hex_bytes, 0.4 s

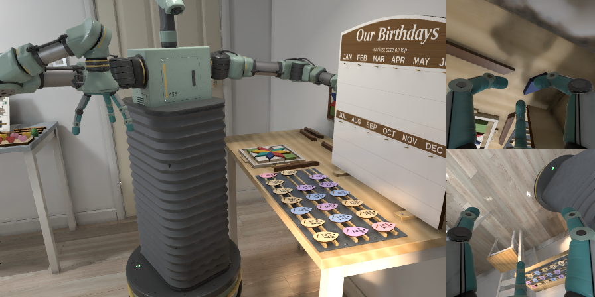R -337 209 898, 0 100 0, 80 0 60, 142, tips 0 -82 147, 71 41 147, -71 41 147. L 480 405 1252, 4 100 -4, 90 -5 -43, 46, tips 0 32 133, 27 -16 133, -27 -15 133. Base. Camera 468, -1 31 95, 100 4 0

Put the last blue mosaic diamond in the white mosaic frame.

8008008008008008000008008008008008008008008008007A47F2807835777BAFABF800800800800800800800800800800800800
